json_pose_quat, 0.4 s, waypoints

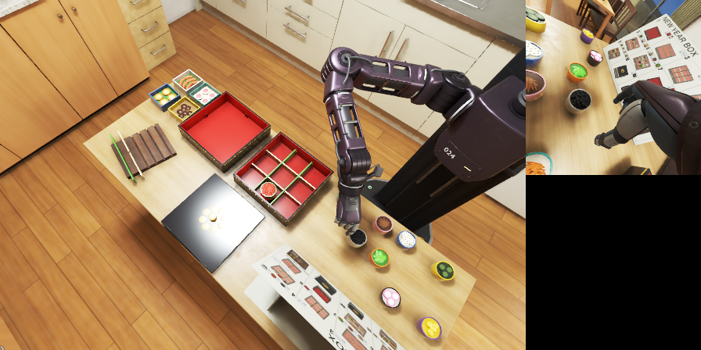R 470 -53 106, 0 -1 -100, 52 85 -1, 43, tips 12 1 105, 12 78 105, 5 36 62, -8 34 56, -18 33 50. Base. Camera 824 19 879, -27 -38 -89, -83 56 2
{"arm": {"position": [0.470, -0.053, 0.106], "rotation": [0.001, 0.272, 0.962, -0.004], "gripper": 0.043, "thumb": [0.012, 0.001, 0.105], "index": [0.012, 0.078, 0.105], "middle": [0.005, 0.036, 0.062], "ring": [-0.008, 0.034, 0.056], "little": [-0.018, 0.033, 0.050]}, "base": [0.000, 0.000, 0.000]}

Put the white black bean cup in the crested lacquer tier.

{"arm": {"position": [0.443, -0.001, 0.082], "rotation": [-0.001, 0.273, 0.962, -0.002], "thumb": [0.012, 0.002, 0.105], "middle": [0.005, 0.036, 0.063], "ring": [-0.008, 0.033, 0.056], "little": [-0.018, 0.033, 0.049]}}
